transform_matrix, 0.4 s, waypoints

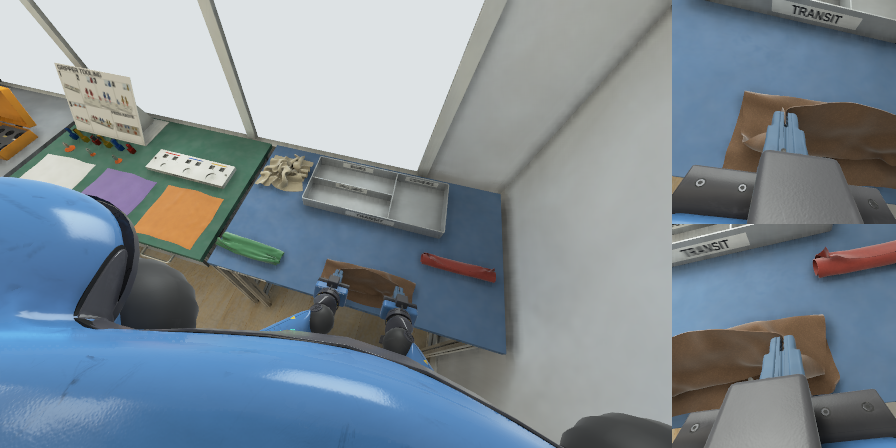R 371 -104 84, 77 0 -63, 0 -100 0, 3. L 369 95 85, 77 0 -63, 1 -100 0, 3. Base. Camera 95 20 896, 49 15 -86, 29 -96 0
right matrix: 0.635 0.003 0.773 0.371 0.000 -1.000 0.004 -0.104 0.773 -0.003 -0.635 0.084; gripper: 0.003
left matrix: 0.633 0.007 0.774 0.369 0.006 -1.000 0.004 0.095 0.774 0.002 -0.633 0.085; gripper: 0.003
base: 0.000 0.000 0.000

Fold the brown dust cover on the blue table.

right matrix: 0.589 0.003 0.808 0.357 0.000 -1.000 0.004 -0.105 0.808 -0.003 -0.589 0.065; gripper: 0.001
left matrix: 0.585 0.008 0.811 0.355 0.006 -1.000 0.005 0.095 0.811 0.001 -0.585 0.066; gripper: 0.000
